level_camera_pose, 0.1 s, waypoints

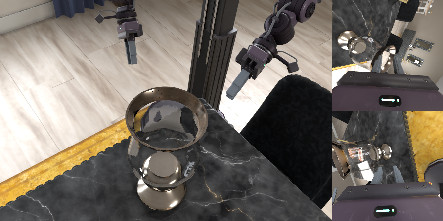R -76 783 886, 16 77 -62, -32 64 70, 30. L 200 655 629, -57 53 -62, -21 -83 -51, 30. Camera 1108, 3 76 65, 100 -5 0
R481696471516577438468564570030 L550664407443553438479417449030

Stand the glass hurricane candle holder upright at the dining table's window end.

R483693459516564425477577560029 L553668402429538441481409464030
